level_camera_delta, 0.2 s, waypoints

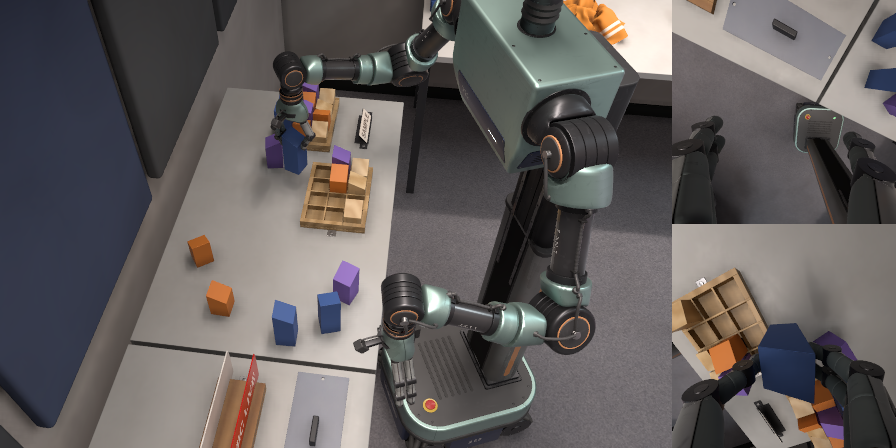R -116 1191 1287, 0 100 0, -87 0 49, 42, tips 0 -29 145, 12 30 147, -12 30 147. L 111 1143 592, 0 100 0, -26 0 97, 126, tips 0 75 145, 12 -74 147, -12 -74 147. Base. Camera 1365, 0 77 64, 100 0 0

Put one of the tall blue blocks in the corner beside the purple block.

R514488506500457500485t500526491i500479494m500478494 L500500500 B500500500
